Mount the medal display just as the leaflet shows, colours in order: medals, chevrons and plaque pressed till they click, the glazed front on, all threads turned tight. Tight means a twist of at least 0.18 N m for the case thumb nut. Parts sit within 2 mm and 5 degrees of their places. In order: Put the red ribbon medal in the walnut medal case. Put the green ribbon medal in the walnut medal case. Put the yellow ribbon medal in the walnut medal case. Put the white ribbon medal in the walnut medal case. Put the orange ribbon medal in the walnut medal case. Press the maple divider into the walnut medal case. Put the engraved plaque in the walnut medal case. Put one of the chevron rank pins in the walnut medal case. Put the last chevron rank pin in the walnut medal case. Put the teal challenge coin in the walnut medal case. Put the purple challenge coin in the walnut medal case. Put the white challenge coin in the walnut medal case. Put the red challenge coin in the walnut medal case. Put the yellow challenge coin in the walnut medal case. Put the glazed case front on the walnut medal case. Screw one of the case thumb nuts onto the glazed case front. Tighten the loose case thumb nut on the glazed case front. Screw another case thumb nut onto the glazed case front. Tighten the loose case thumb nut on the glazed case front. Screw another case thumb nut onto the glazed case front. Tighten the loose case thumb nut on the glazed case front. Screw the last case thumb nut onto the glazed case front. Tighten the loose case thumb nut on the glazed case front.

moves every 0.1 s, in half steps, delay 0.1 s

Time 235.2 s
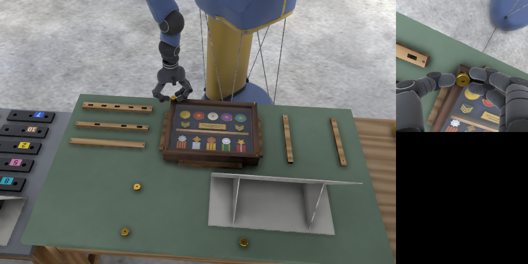C551 R475759501500600500593500537024t500476658i515522660m485522660e431599569

R500496500500408500500
R503498501499406498500
R501498502499408498500
R501496502499408498500
R501496502498408501500e518484486
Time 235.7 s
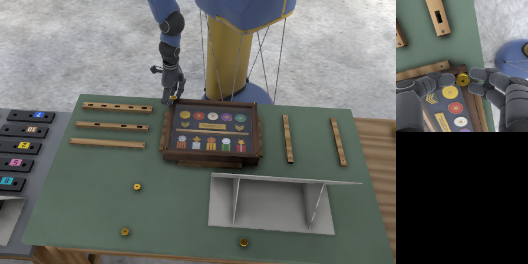C551 R475759500500600500529500596024t500476658i515522660m485522660e436595567

R502496504498408501500
R502498504500408500500
R502498504499408498500
R501496502499408498500
R501496502500408500500
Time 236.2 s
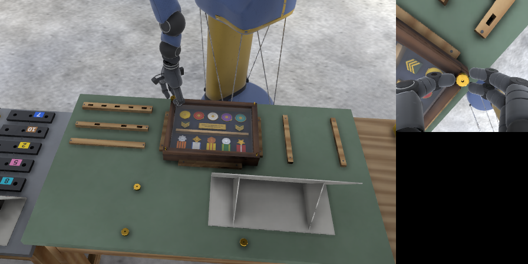C551 R475759500500600500444500583024t500476658i515522660m485522660e441590565

R502498504500408500500e523488484
R502498504500408500500
R502496504500408500500
R502496504499408498500
R500496504499408498500
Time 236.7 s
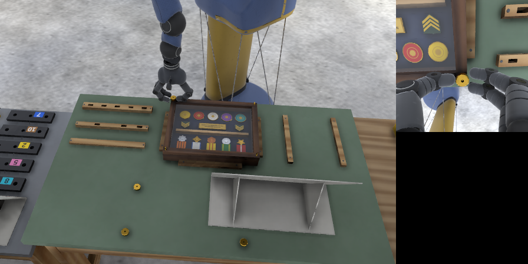C551 R476759500499600500400499508024t500476658i515522660m485522660e448586562

R500498504500408500500
R502498504500408500500e522490482
R502496504500428500500
R501496502500466500500
hold
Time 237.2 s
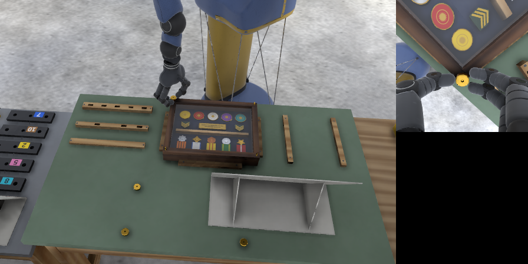C551 R476759500499600500427499432024t500476658i515522660m485522660e454582559

hold
hold
R500496504499502498500t500505500i500495500m500496500
R500496504499504498500
R502496504500506500500t500499500i500495500m500496501
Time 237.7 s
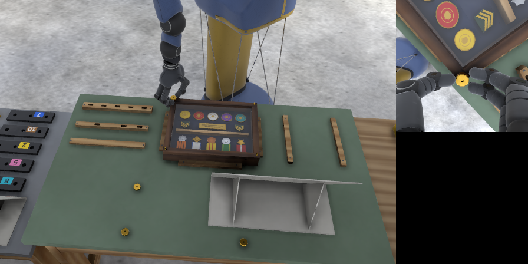C551 R476759500500600500429500430022t500477659i515521660m485522660e453582560

R501498502500514500500t500499500i500499500m500499501
R500498500500546500500t500502498i500499499m500499499
R501496502500578500500t500505498i500497498m500498498
R501496502500594500500t500505498
R498496501501596502500t500505498i500497499m500498499
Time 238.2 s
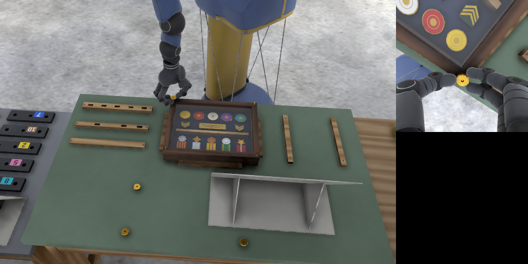C551 R476759500500600500409500459016t500479658i515517659m485518659e450584561

R498496501501596502500m500498499e479518499
R498498501499598503500t500506498i500496499m500496499
R498496501498598501500
R496496502500596500500
R496498502500596500500t500506497i500496498
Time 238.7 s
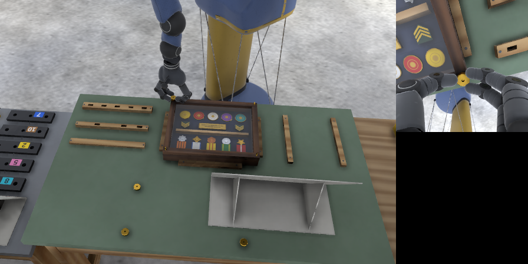C551 R476759500500600500413500549013t500481658i515515660m485516659e444588564

R496498502501596502500
R497496504501596502500e483518502
R497496504500594500500
R497496504500592500500
R498496505500592500500
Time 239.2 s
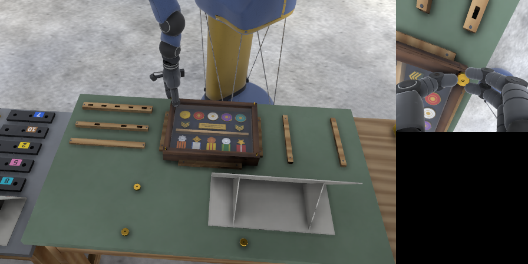C551 R475759500500600500486500599013t500481658i515515659m485516659e438593566

R498498505501594502500
R498496505501592502500
R498496505500592500500e486516503
R501496506500592500500
R501496506500592500500
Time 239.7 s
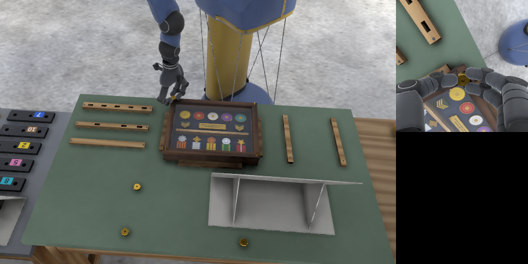C551 R475759500500600500568500573012t500481658i515515659m485517659e434597568

R501496506500592500500
R501496506501592502500
R501496506501592502500
R502496504500592500500
R502496504500592500500
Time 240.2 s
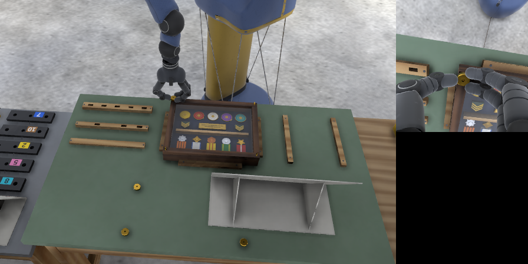C551 R475759501500600500600500494013t500481658i515515660m485517659e429601570

R502496504500592500500
R502496504500592500500
R504496503501592502500e492516497
R503496501501592502500
R503496501498592501500
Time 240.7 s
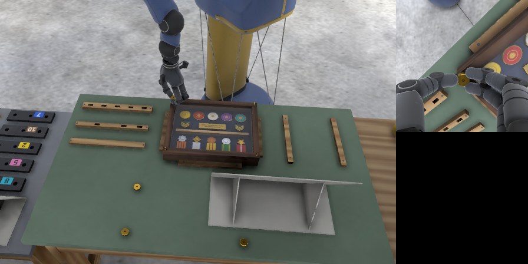C551 R475759501500600500558500418012t500481658i515515660m485517659e426606572

R503496501498592501500
R503496501500592500500
R502496499500592500500
R500496500500572500500t500504498i500497499m500496498
R500496500500534500500
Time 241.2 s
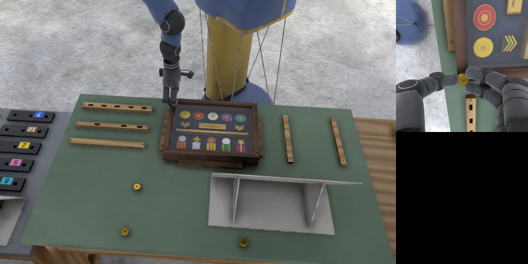C551 R476759501500600500473500404012t500481658i515515659m485516659e422611573

hold
hold
R500496500500496500500t500504498i500498499m500497498
R500496500500488500500t500501500i500499500m500499500
R501496502500456500500t500499500i500501500m500501500
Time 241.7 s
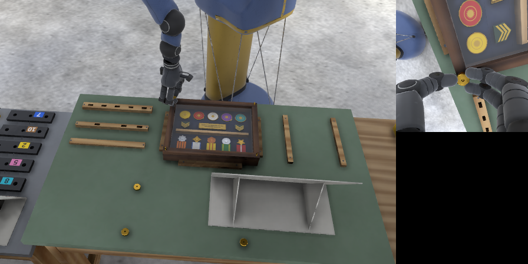C551 R476759501500600500460500409013t500480658i515515660m485516659e422611573

R501496502500422500500t500498500i500502500m500503500
R499496503500408500500t500497500i500504500m500504500
R499496503500406500500t500496500i500504500m500504500
R499498503500408500500m500503500e513484491
R499498503500408500500t500499500i500503500
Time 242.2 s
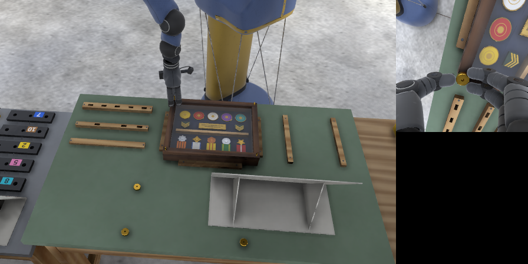C551 R476759501500600500526500403021t500476659i515519660m485520659e424608572

R499498503499408498500
R499496503499408498500t500501500i500502500m500501501
R499496503500408500500
R501496502500408500500
R501498502500408500500
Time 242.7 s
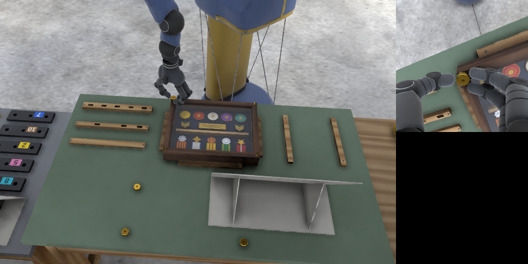C551 R475759501500600500591500459024t500476659i515522660m485522660e428603571

R501498502500408500500
R501496502500408500500e515484490
R498496501500408500500
R500496500499406498500
R501496502499406498500
